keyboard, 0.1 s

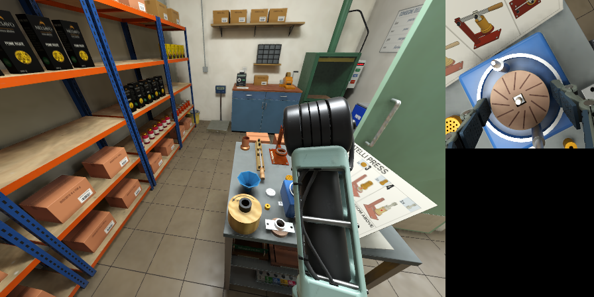R 383 527 477, 24 96 -10, -37 0 -93, 91. Base. Head 12 33. Camera 1467, 0 55 84, 100 0 0

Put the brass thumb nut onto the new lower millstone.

-
